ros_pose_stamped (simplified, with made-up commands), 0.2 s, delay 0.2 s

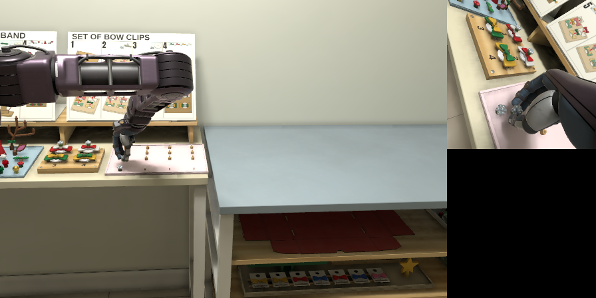R 438 -178 49, -2 -1 -100, 50 87 -1, 12, tips 13 25 104, 20 49 105, 5 50 105, -8 34 52, -18 34 47. Base. Camera -618 -817 578, 88 28 -38, 31 -95 3
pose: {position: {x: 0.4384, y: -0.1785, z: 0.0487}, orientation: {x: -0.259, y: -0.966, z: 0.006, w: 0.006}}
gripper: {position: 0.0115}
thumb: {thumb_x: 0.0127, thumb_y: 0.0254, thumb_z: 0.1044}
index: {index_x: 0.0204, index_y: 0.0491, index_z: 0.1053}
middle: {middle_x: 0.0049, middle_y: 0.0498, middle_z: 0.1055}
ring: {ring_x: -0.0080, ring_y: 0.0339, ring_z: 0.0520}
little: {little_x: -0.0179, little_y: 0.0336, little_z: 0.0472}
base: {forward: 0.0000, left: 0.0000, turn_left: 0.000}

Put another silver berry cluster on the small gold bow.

pose: {position: {x: 0.4181, y: -0.0894, z: 0.0617}, orientation: {x: -0.239, y: -0.971, z: 0.017, w: 0.020}}
gripper: {position: 0.0000}
thumb: {thumb_x: 0.0126, thumb_y: 0.0305, thumb_z: 0.1030}
index: {index_x: 0.0201, index_y: 0.0478, index_z: 0.1049}
middle: {middle_x: 0.0049, middle_y: 0.0465, middle_z: 0.1042}
ring: {ring_x: -0.0081, ring_y: 0.0338, ring_z: 0.0523}
little: {little_x: -0.0177, little_y: 0.0337, little_z: 0.0474}
